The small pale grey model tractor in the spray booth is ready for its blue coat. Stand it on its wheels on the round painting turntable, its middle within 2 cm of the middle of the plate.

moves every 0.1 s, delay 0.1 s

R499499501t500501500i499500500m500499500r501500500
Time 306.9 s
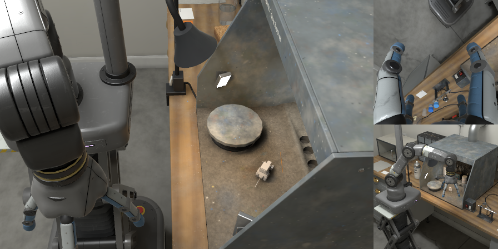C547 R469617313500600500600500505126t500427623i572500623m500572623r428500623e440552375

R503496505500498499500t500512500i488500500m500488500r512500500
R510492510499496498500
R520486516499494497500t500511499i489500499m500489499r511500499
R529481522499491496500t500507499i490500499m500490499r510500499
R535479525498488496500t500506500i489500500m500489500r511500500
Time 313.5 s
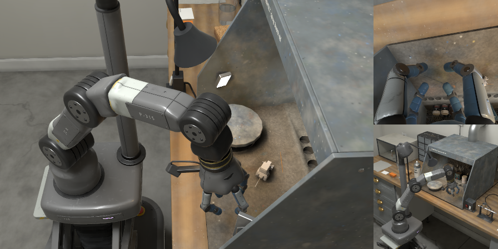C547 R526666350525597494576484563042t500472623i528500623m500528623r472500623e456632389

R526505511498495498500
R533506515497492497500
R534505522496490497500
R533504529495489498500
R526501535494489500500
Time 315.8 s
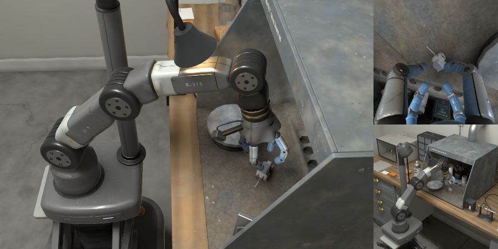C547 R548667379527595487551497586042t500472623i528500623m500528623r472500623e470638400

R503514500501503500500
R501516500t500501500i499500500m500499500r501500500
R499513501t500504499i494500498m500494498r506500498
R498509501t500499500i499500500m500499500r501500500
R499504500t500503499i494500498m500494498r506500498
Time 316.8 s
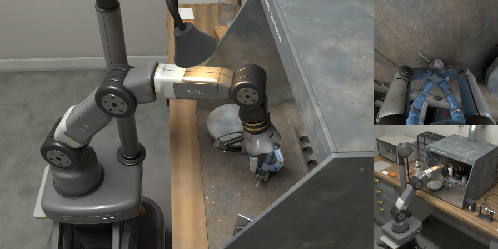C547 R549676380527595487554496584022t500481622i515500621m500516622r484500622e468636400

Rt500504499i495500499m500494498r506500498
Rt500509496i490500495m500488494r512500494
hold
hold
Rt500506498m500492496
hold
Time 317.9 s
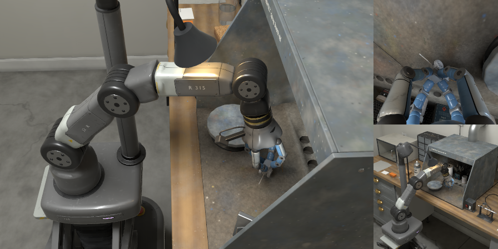C547 R551672383529594484554498584016t500484622i513500621m500513621r486500621e469637403

R501477541491501490500
R491472540495500492500
R484473535502499499500
R481479528509499507500
R479490522512499511500
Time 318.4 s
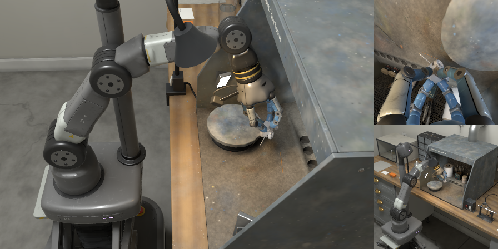C547 R549659403538590477554499584016t500484622i513500621m500513621r486500621e464633412

R476499518511499513500
R475505514510500513500
R477509511508500512500
R481510507506500509500
R487510504504500506500
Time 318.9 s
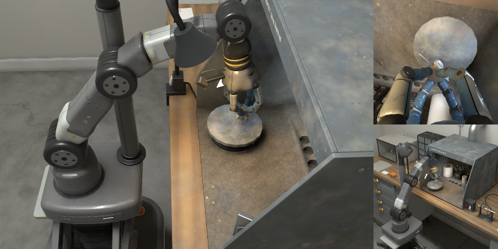C547 R537661412517598493555496584016t500484622i513500621m500513621r486500621e464633411

R493506502
hold
hold
hold
R499500500t500507496r508500496
R500502502
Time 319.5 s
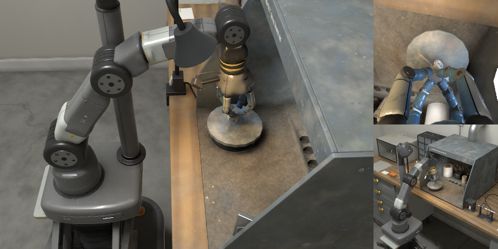C547 R534664413513599496555496583016t500484622i513500621m500513621r486500621e463632411

R501503503
R501503502
R500503501
R499504500
R499504500
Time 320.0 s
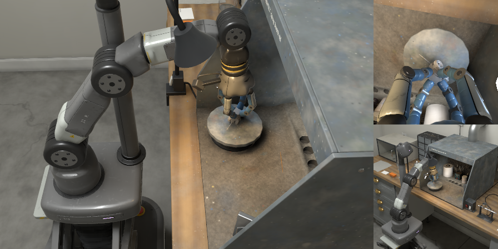C547 R535666414513599496555496583016t500484621i513500621m500513621r486500621e462632411

R499498500
hold
hold
hold
hold
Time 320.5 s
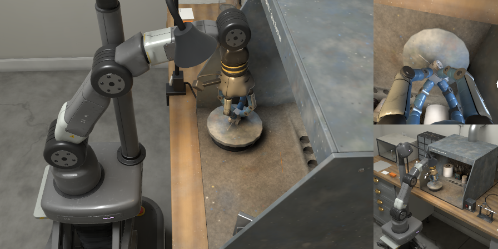C547 R535666414513599496555496583016t500484621i513500621m500513621r487500621e463632411

hold
Rt500505498i494500497m501494498r506500498
Rt500502499i498500499m500498499r502500499
Rt500499500i501500500m500501500r499500500
Rt500497500i503500500m500503500r497500500
Rt500496500i504500500m500504500r497500500
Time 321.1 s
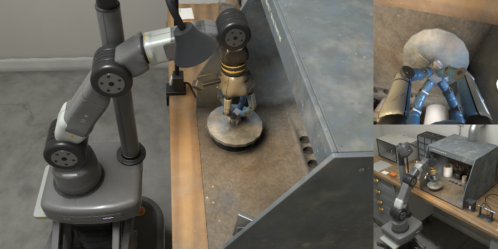C547 R535666414513599496555496583019t500482622i514500621m500515621r485500621e462632411

Ri503500500m500503500
Ri505500501m500504501r496500501
Rt500498501i505500501m500505501r495500501
R499498500t500498501i505500501m500505501r495500501
R498492499t500498501i504500501m500504501r496500501
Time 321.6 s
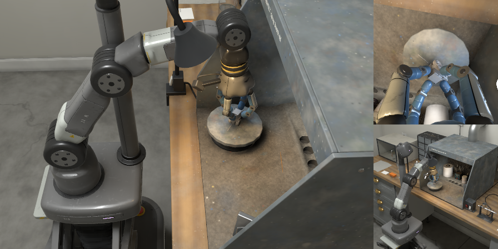C547 R535665414513599496555496583029t500478622i521500622m500521622r480500622e463632411

R497484499499499500500i503500501r497500501
R492477498498499500500
R487473497498499500500
R482474496498499499500
R481479496
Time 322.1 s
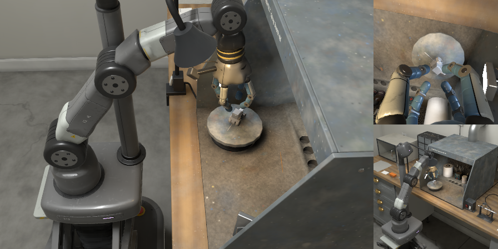C547 R530654412514599493554498584032t500477623i523500623m500523623r477500623e463632412

R484484498500500499500
R489489499
R493494499500500499500
hold
hold
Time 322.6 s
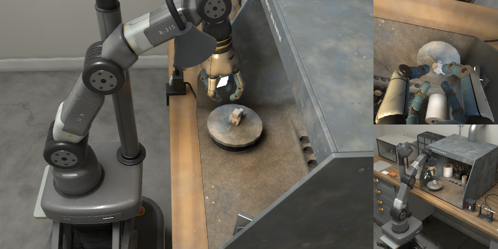C547 R525649411516598493553497584032t500477623i523500623m500523623r477500623e458629411

hold
hold
hold
hold
hold
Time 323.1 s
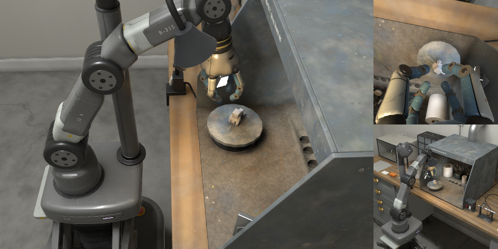C547 R525649412516599493553497584032t500477623i523500623m500523623r477500623e458630411

hold
hold
hold
hold
hold
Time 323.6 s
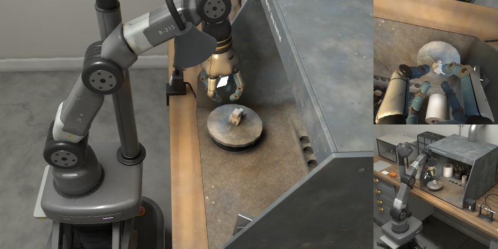C547 R525649412516599493553497584032t500477623i523500623m500523623r477500623e458630411

done
